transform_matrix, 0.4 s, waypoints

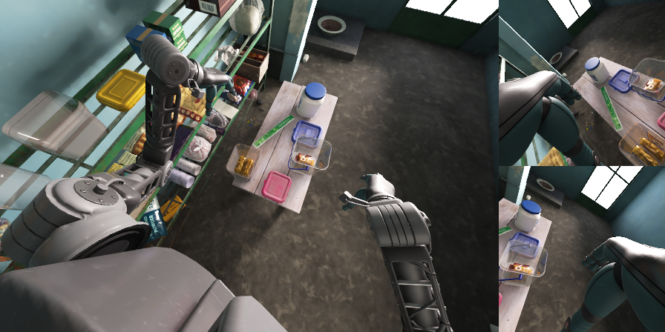R 500 -141 1120, 7 0 -100, 100 0 7, 96, tips 15 -12 123, 21 106 124, 4 106 125, -13 107 122. L 443 372 1186, 0 0 -100, -100 0 0, 96, tips 15 12 123, 21 -106 124, 4 -106 125, -13 -107 122. Base. Head 41 69. Camera 202 37 1627, 27 24 -93, 66 -76 0
right matrix: -0.001 0.998 0.069 0.500 1.000 0.001 -0.003 -0.141 -0.003 0.069 -0.998 1.120; gripper: 0.096; thumb: 0.015 -0.012 0.123; index: 0.021 0.106 0.124; middle: 0.004 0.106 0.125; ring: -0.013 0.107 0.122
left matrix: 0.000 -1.000 0.001 0.443 -1.000 0.000 0.000 0.372 0.000 -0.001 -1.000 1.186; gripper: 0.096; thumb: 0.015 0.012 0.123; index: 0.021 -0.106 0.124; middle: 0.004 -0.106 0.125; ring: -0.013 -0.107 0.122
base: 0.000 0.000 0.000
head: 0.714 1.200

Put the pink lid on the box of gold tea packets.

right matrix: -0.001 0.998 0.069 0.500 1.000 0.001 -0.003 -0.141 -0.003 0.069 -0.998 1.023
left matrix: 0.000 -1.000 0.001 0.443 -1.000 0.000 0.000 0.372 0.000 -0.001 -1.000 1.089
